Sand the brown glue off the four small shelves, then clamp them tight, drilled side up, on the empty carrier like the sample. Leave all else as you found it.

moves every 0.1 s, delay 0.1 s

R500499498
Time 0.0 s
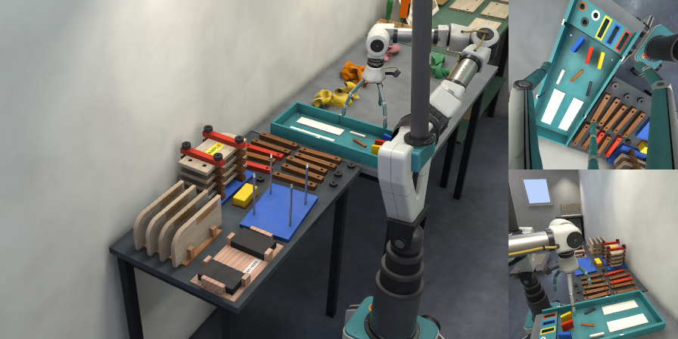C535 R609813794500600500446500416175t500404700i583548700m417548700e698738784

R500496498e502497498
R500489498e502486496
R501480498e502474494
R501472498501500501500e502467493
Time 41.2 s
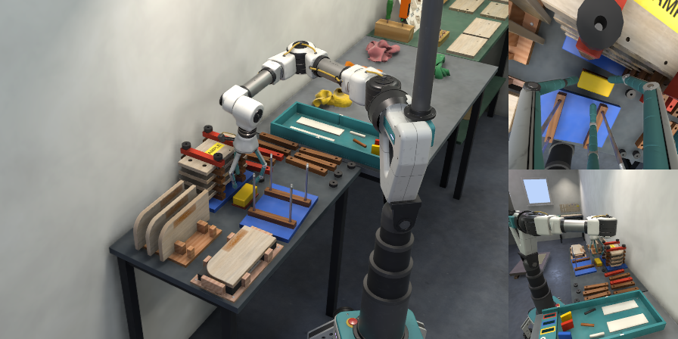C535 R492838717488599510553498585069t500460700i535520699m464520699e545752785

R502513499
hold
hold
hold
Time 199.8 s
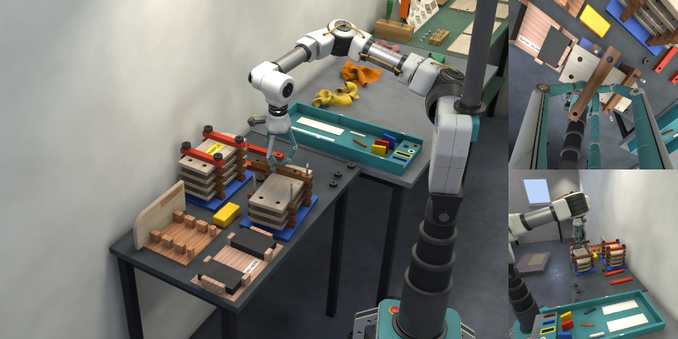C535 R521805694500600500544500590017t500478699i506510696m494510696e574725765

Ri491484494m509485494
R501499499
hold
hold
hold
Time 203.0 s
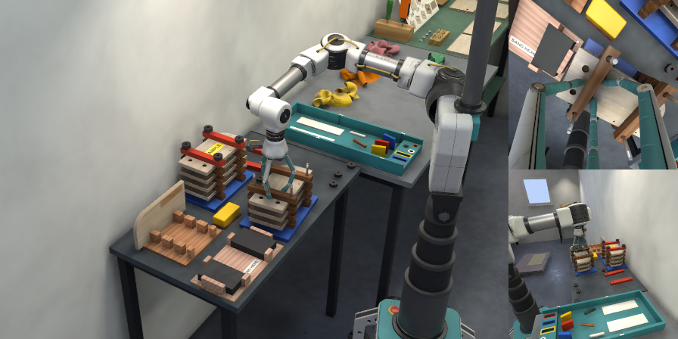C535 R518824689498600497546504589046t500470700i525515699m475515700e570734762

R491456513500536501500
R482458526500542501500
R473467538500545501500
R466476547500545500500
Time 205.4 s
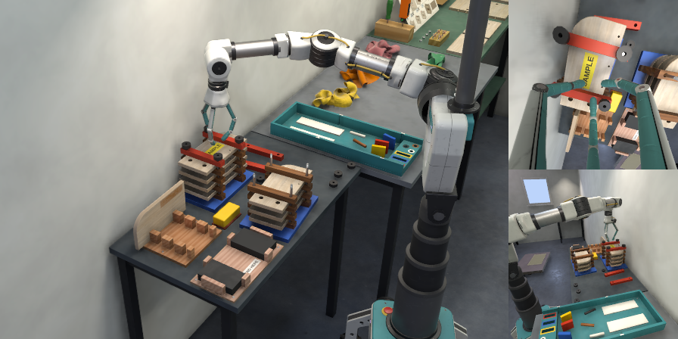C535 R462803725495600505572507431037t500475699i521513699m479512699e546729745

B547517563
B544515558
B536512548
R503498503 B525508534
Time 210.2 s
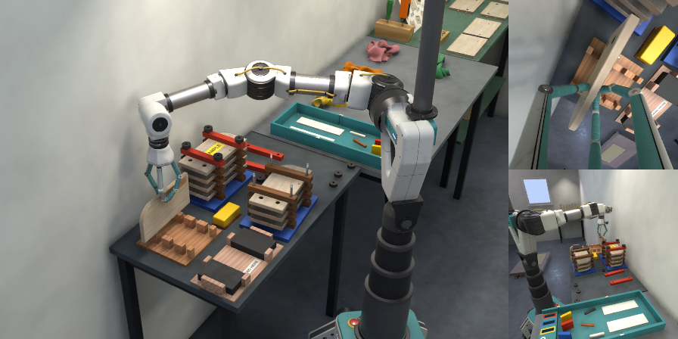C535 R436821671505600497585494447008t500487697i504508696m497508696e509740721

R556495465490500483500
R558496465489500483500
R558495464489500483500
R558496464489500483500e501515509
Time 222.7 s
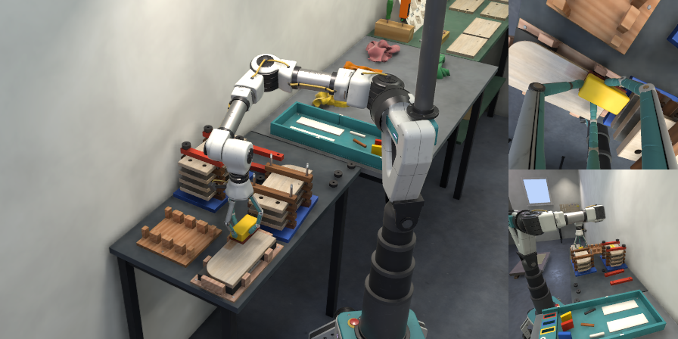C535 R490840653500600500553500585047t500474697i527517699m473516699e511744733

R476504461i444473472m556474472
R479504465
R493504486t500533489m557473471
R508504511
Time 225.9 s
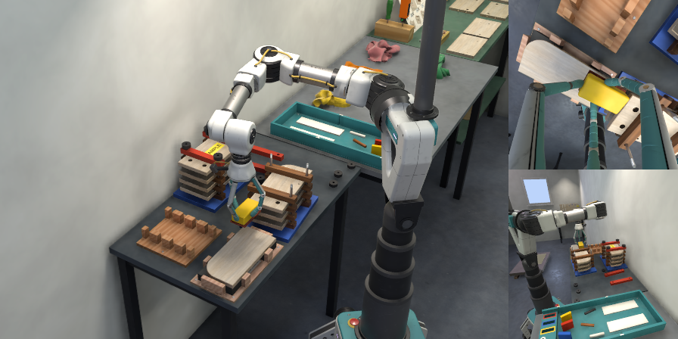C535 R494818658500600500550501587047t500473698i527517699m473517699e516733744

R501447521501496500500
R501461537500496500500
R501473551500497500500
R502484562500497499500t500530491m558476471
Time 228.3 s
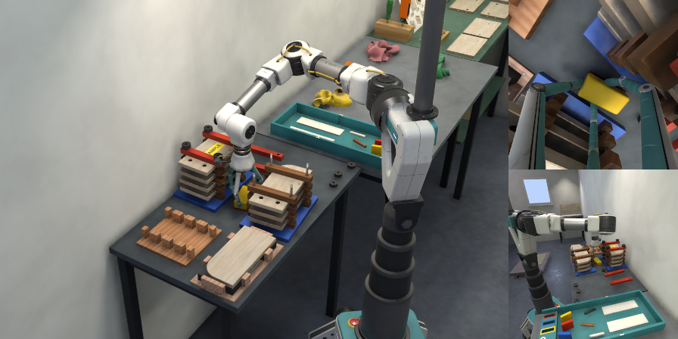C535 R492852711500600500529500596047t500473698i527517699m473517699e540750780

R501499499
hold
Rt500527492m558477471
hold
R501499499
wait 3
Rt500526493i444476472m556475473
Rt500512497i471489491m529489491
R502500499t500500499i500500501m500500501
R502501499t500499500i501501500m499501500
Rt500499500i501501500m499501500
Rt500498500i501500499m499501499
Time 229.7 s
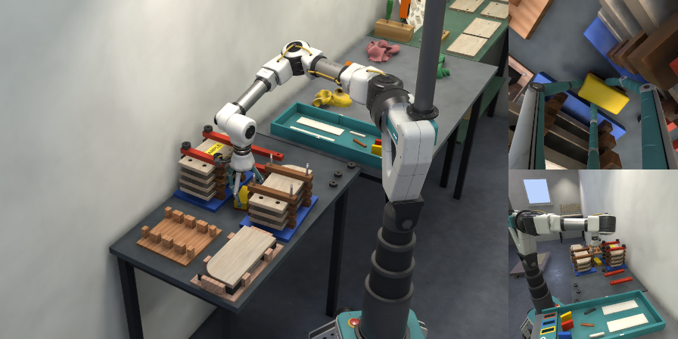C535 R492852711499600500529500596052t500471698i529518699m471518699e540750780

Rt500497500i501501500m498501500
Rt500490500i506503500m494503500
R501498499t500491501i506503501
Ri504502500m497501500
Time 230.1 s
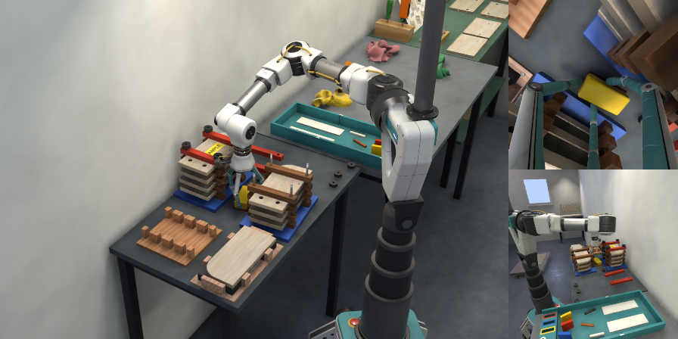C535 R493852711500600500529500596063t500464698i533520699m467520699e540750780

Rt500498501i501500500
Ri499499500
R501497499
R501494499
R501490499
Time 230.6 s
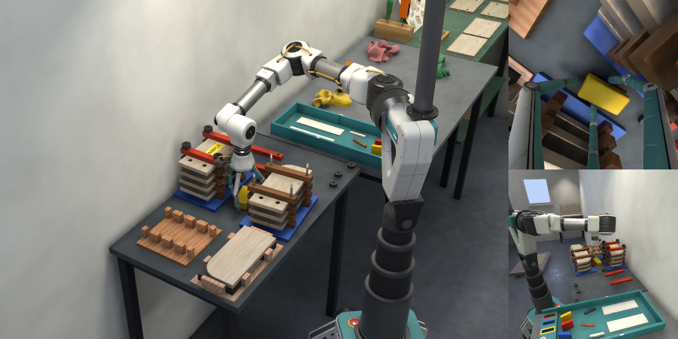C535 R492852711500600500529500596068t500460699i535520699m465521699e540750780

R501482499
R501474499
R501460499
R501446499
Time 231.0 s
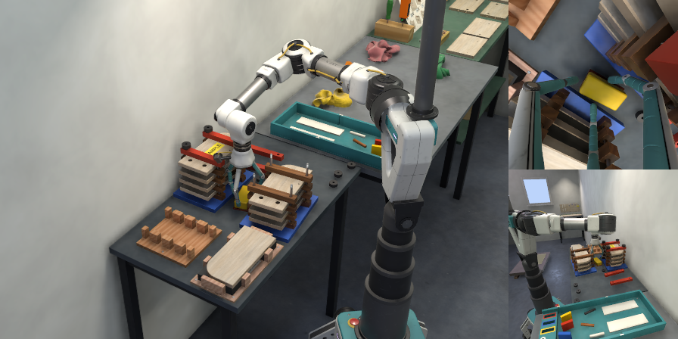C535 R492846711500600500529500596068t500460699i535520699m465521699e541747782

R501435499
R501430499e507476505
R501429499
R501429498
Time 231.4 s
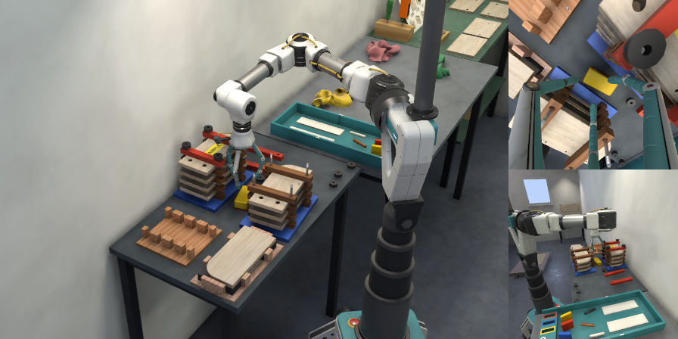C535 R492824711499600500529500596068t500460699i535520699m465521699e544739783

R503437492502497500500
R504450483504493501500
R506470466508487502500
R508491450512482504500e462481460
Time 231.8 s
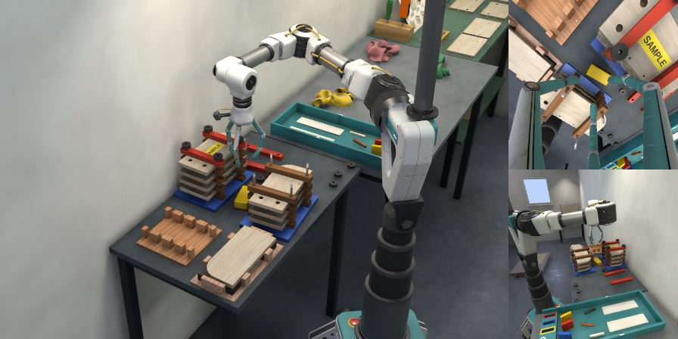C535 R493804708498600502525498597068t500460699i535520699m465521699e541733779

R510507438515478505500e453482446
R512516432517475506500e450484435
R513520429517474506500e451487425
R513522429517473506500
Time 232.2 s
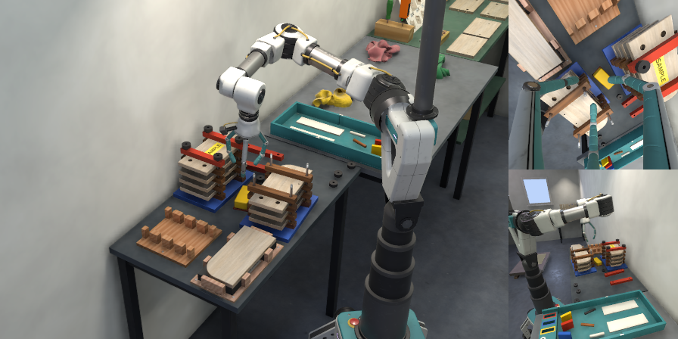C535 R496806689489598519499481598068t500460699i535520699m465521699e523726756

R513522429517473506500
R513522430517473506500
R514522430516473506500
R514522431516473507500
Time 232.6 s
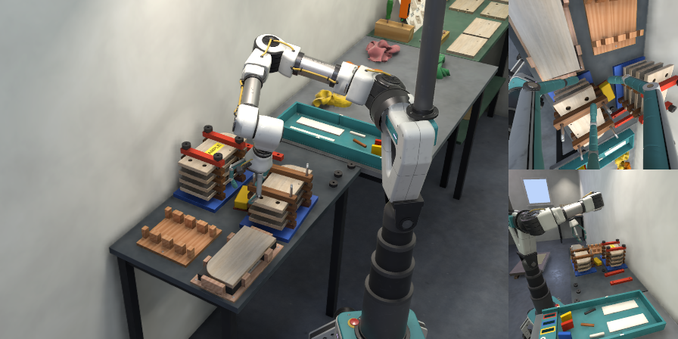C535 R499813665474591533470460587068t500460699i535520699m465521699e511725722

R514523431516473507500
R514523432516473507500
R513528438516473506500
R512535447516474506500
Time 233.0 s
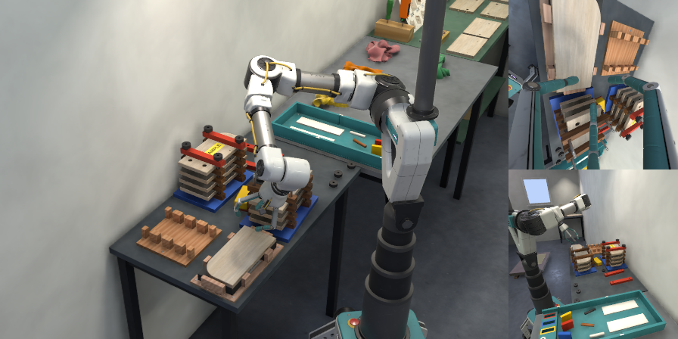C535 R502821642455581539450442564068t500460699i535520699m465521699e512729688

R508543464514478505500
R503547480510484504500
R497545494505490502500
R493540503502495501500
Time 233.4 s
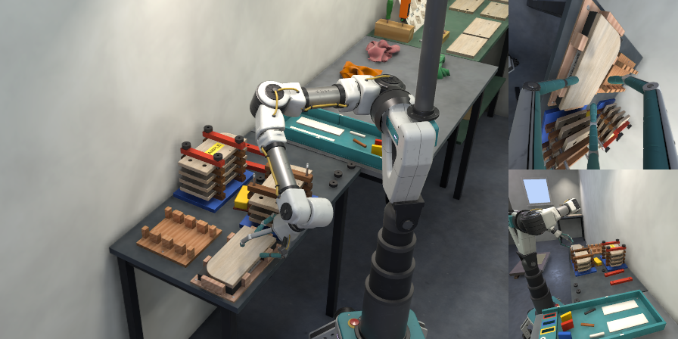C535 R504835630441571539441430539068t500460699i535520699m465521699e516738671

R489531508
R485522511
R483513512
R483508511
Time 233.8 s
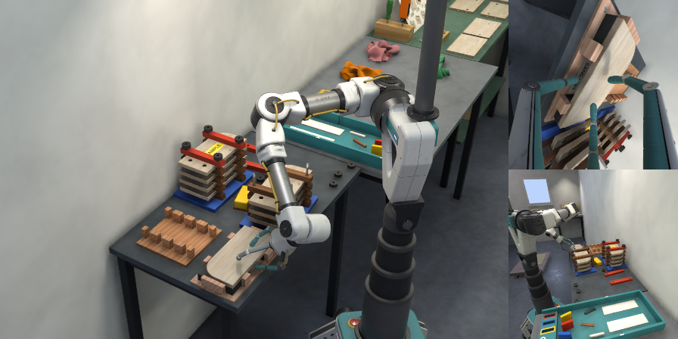C535 R499846632440570538440429537068t500460699i535520699m465521699e515743673

R488504508
hold
hold
Rt500499500
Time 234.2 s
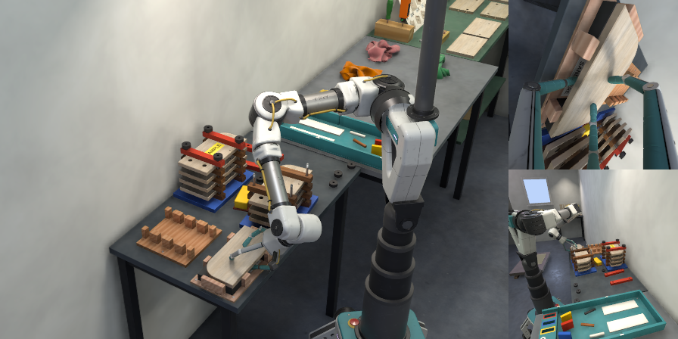C535 R495848635440571537440429537067t500461699i535520699m465521699e514743675

hold
Rt500498500
hold
R501498500t500502500i498498500m502498500
R501493500t500505499i494496499m506496499
R501487499t500515497i482490496m518489496
R501483499t500528493i466481489m534480489
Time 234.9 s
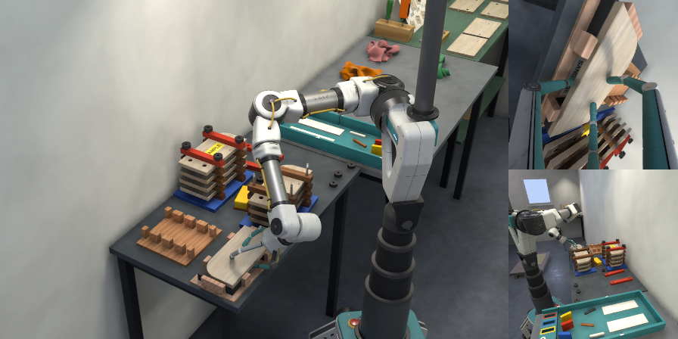C535 R495846635440571537440429537052t500465698i527515698m473516698e514742675

R501483499t500528493i468482489m532482489
R501486499t500518495i481488493m518488493
R501490499t500509498i497493499m503493499
R501491500t500504500i503497502m497497502
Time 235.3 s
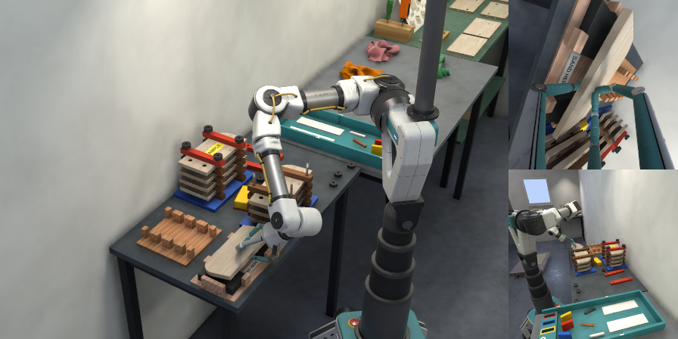C535 R495841635440570537440429537012t500479695i504507692m495507692e514738676

R500491500t500494503i512503507m488503507
R500491500t500499502i505500505m495500505
R499492500t500507499i494495499m506496500
R499492501t500522494i477486490m523487490
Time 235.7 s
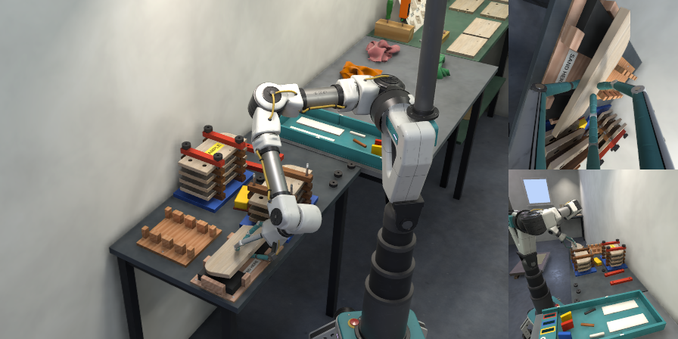C535 R494839635440571537440429537019t500476698i510506697m490506697e514737677

R499492501t500521493i479488490m521488490
R499492501t500524491i478486488m522486488
R499493501t500529488i472482483m527482483
R499493501t500533486i466478478m533478478
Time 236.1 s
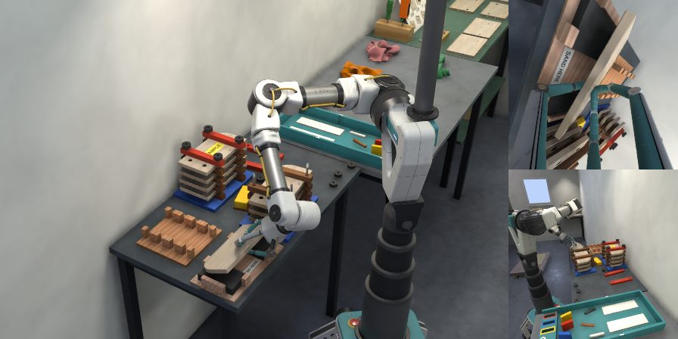C535 R493837636440571537440429537008t500481697i504505695m496505695e513735678

R498493501t500534485i465477476m534477476
R498493501t500537484i461475474m538475474
R497493502
R497493502
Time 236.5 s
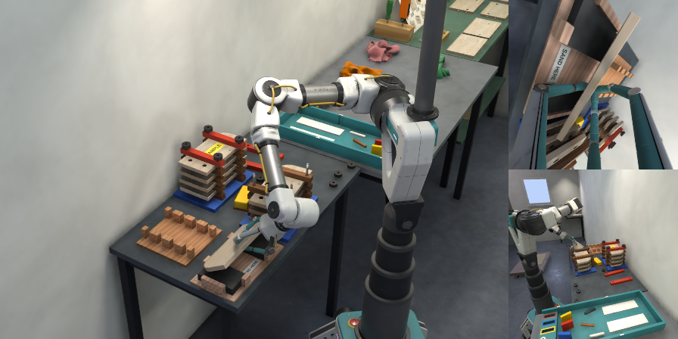C535 R492835636440571537440429537007t500483696i503505695m497505695e513733679

R497494502
R498496501
hold
hold
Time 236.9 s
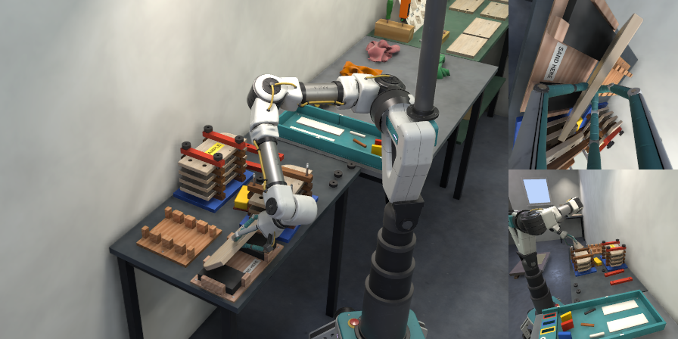C535 R491833637440571537440429537007t500484695i503506695m497506695e513732681

R500498499
R500492499499500499500
R500483500498500498500
R500469500495500492500
R500456500491501486500
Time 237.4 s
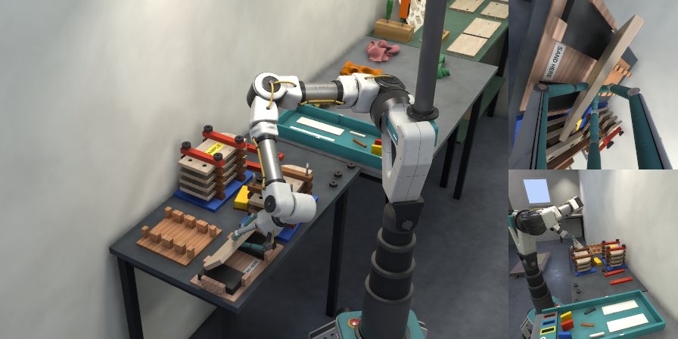C535 R491831637441573536438431538006t500484695i503505695m497505695e512729685

R499446500485503479500
R498442501480507476500
R496447502478516481500
R495456503478528489500
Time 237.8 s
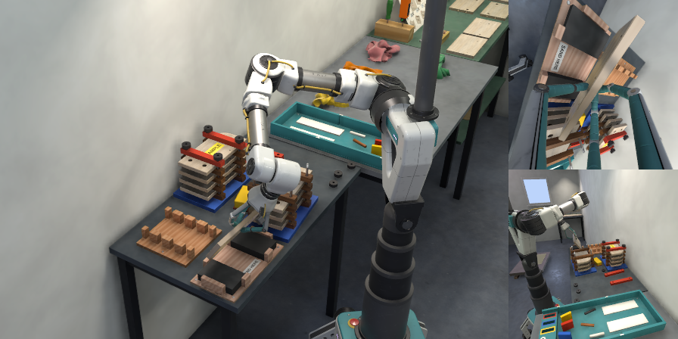C535 R492814637463590524427456552006t500484695i503505696m497505695e511722707

R494467502480542498500
R494475502482552504500
R493479503484559507500e503492510
R493480504484561508500
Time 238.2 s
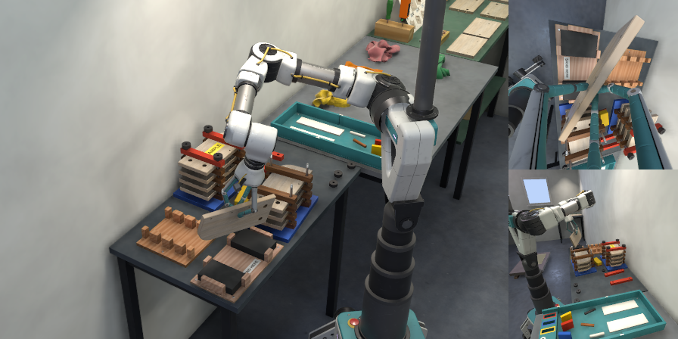C535 R490804638476596516463476590007t500484695i503506696m497506695e512721714

R493480505484562509500
R494481505484562510500
R497483506484562512500
R500486506484561515500
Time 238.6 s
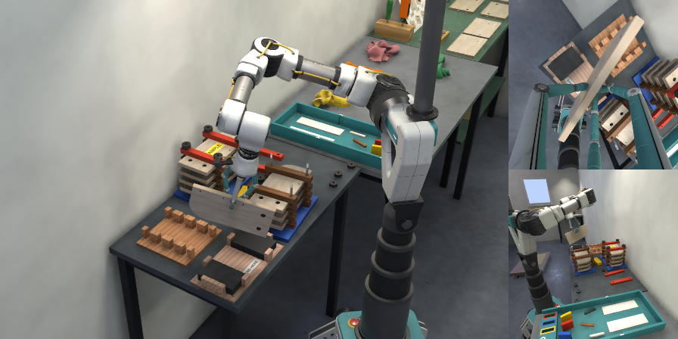C535 R487798639477596514536495593007t500484695i503506696m497506695e513718717

R504488507484560518500
R506490507485559520500
R508491506486557520500t500534486e505485496
R508492505486554519500e505484492
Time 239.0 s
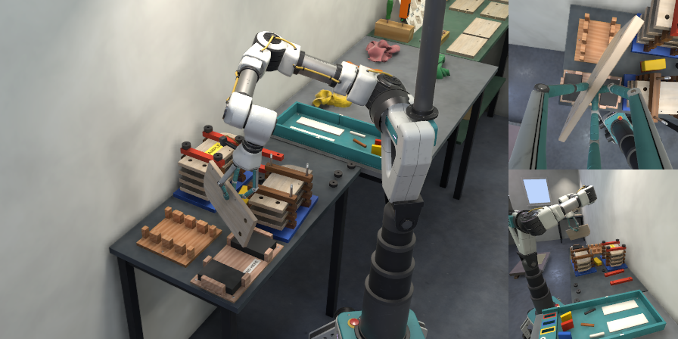C535 R487794642468593515586523545007t500484695i503506696m497506695e514714718

R508493506486546522500e505485494
R509496509486537525500e505486496
R512499511488519530500e507484499
R514501513491504533500
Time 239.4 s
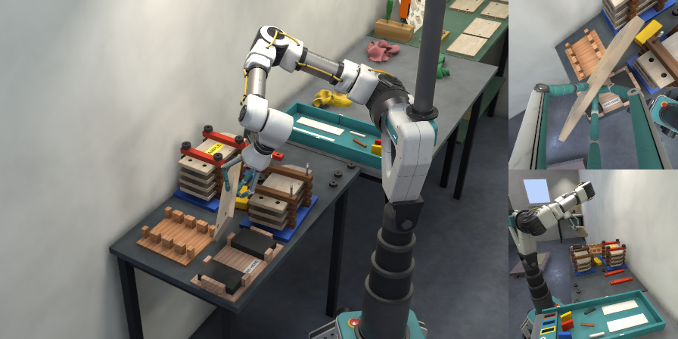C535 R489792646453586520586550492007t500485695i503506696m497506695e516708716

R514502513495494531500
R512502511498490526500
R508501507499493517500
R504500503
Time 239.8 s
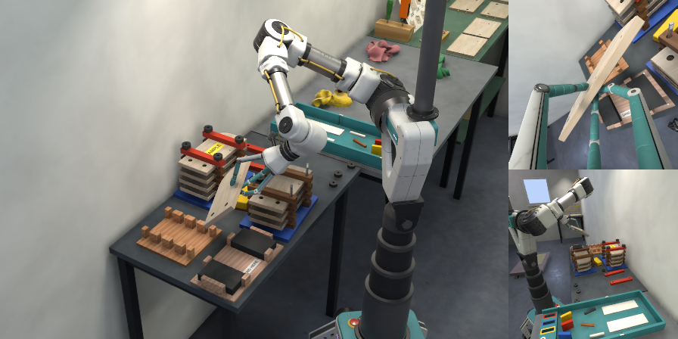C535 R491792650425565511564576492007t500485695i503507696m497507695e518704715

R502499500500499503500
hold
hold
R502498499 B499500499
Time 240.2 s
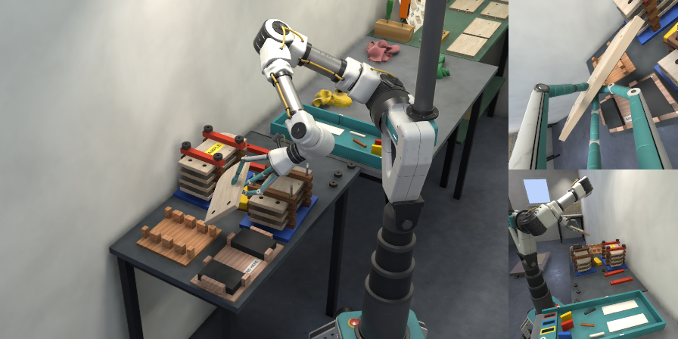C535 R491792650422561509561579492007t500485695i503507696m497507695e518704714

B493498490
B481495475
B468492458
B458490445
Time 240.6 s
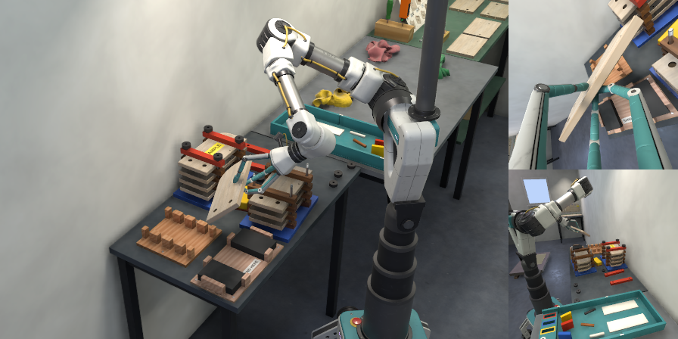C535 R495793658423562514561579490007t500485695i503507696m497507695e530704724

B453488438
B451488437
B455490441
B462492450
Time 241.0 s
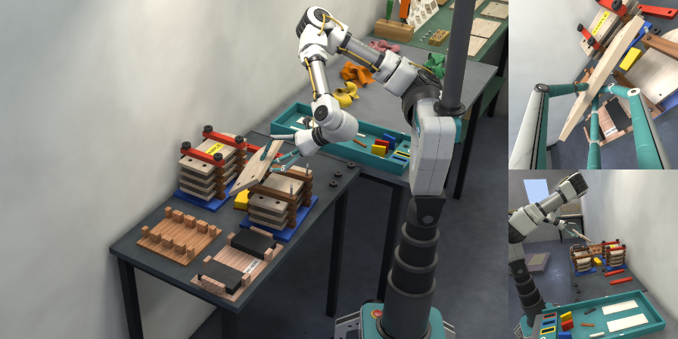C535 R518792689426562528558579478007t500485695i503507696m497507695e563704747

B473495464
B487498482
hold
hold
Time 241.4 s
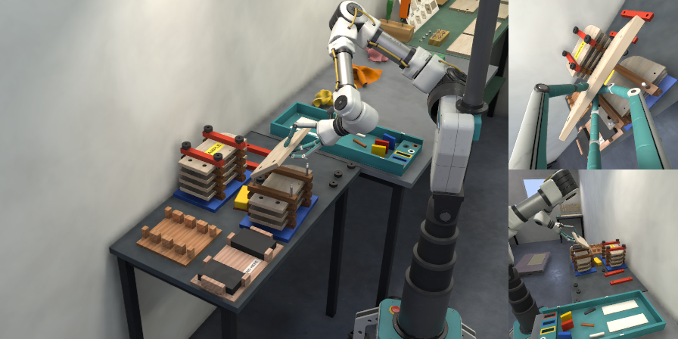C535 R531792700429561534555579473007t500485695i503507696m497507695e576704751

hold
hold
hold
hold
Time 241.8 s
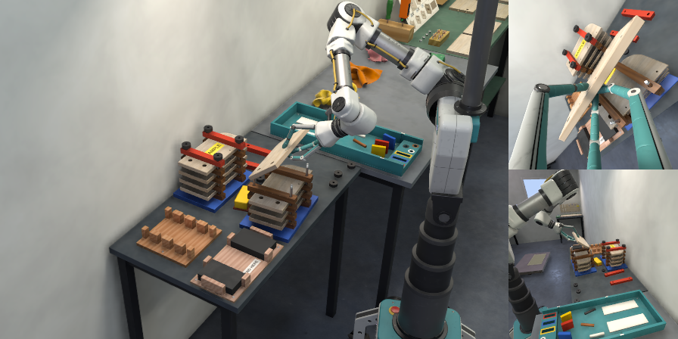C535 R530792699429562534556579473007t500485695i503507696m497507695e576704752

hold
hold
hold
R503505498501500502500
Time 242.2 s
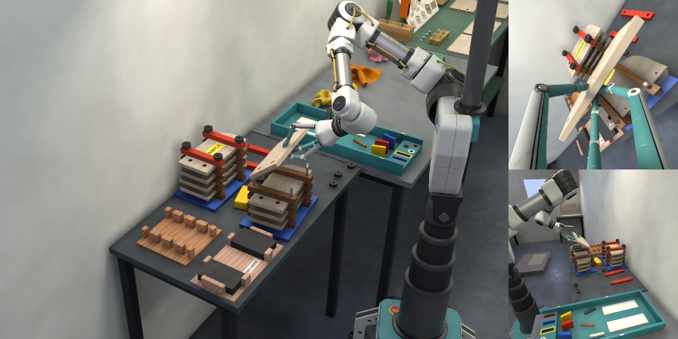C535 R530792700429562534556579473007t500485695i503507696m497507695e576704752

R504514498501499503500
R505525498502499505500
R505532497503499506500
R505532497503499506500
